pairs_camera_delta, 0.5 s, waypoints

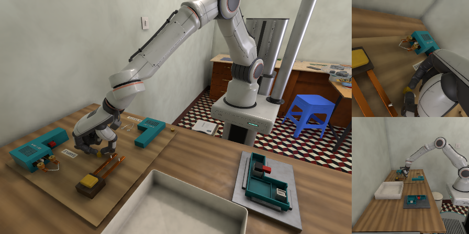R -272 131 596, -1 81 59, -100 1 -3, 0, tips 24 51 154, 26 80 156, 9 61 96, -14 57 86, -30 57 78. Base. Camera 433, 0 -86 -51

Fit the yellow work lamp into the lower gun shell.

position x=+2 y=-17 z=-12 rotation rx=-0.2 ry=-0.3 rz=+0.5 grip=+1 thumb thumb_x=+1 thumb_y=+7 thumb_z=-3 index index_x=+1 index_y=-7 index_z=-3 middle middle_x=+0 middle_y=+1 middle_z=-7 ring ring_x=-1 ring_y=+2 ring_z=-5 little little_x=-1 little_y=+2 little_z=-5 | base forward=+0 left=+0 turn_left=+0.0
